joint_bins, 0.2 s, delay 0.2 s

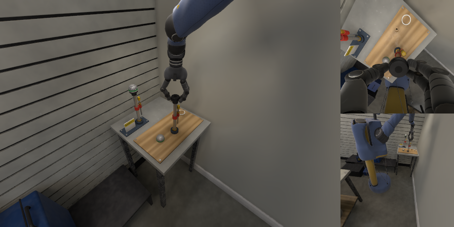R joints 136 -4 -139 97 -33 40 -85, 755 116 1046, 0 1 -100, 9 -100 -1, 42, tips 0 -31 176, 15 34 178, -15 32 178. Torso joints 638. Base. Head 11 40. Camera 139 15 1463, 75 15 -65, 20 -98 0

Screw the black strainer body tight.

121 133 139 126 111 123 198 46 128 128 128 128 128 128 128 128 128 128 128 128 128 128 128
